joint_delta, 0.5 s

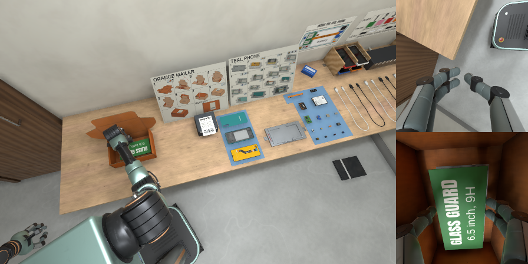R joints 19 -4 76 -4 -94 21, 521 -209 37, 1 0 -100, 94 -34 1, 90, tips 0 -56 145, 12 51 147, -12 51 147. L joints -25 31 136 27 -88 22, 345 278 144, 29 -8 -95, -96 -1 -29, 6, tips 0 12 145, 12 -11 146, -12 -11 147. Torso joints 863. Base. Camera -5 -355 1094, 34 -20 -92, -57 -82 -3

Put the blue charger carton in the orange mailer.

R487530630596407507515t500494500i500510500m500509500 L500502500502501501501t500500501i500500501m500500500 B500500500
